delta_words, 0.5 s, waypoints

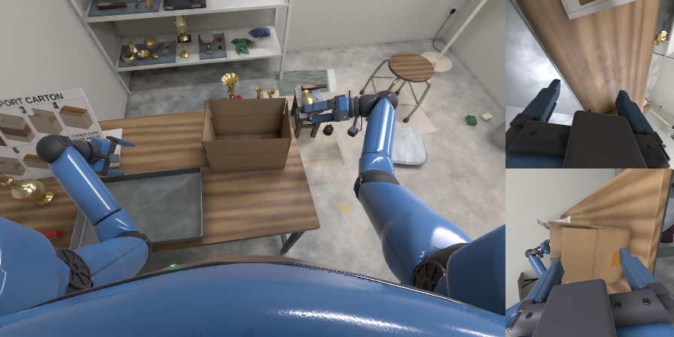R 208 627 551, -90 41 16, 44 85 29, 94. L -445 685 406, 22 89 41, 35 -46 82, 94. Base. Head 0 62. Camera 806, 0 88 47, 100 0 0

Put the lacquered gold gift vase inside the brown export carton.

R left 4 up 8 away 8 tipaway 35 ccw 15 tipright 5 L left 108 up 8 near 54 tipaway 14 ccw 9 tipleft 26 B500500500
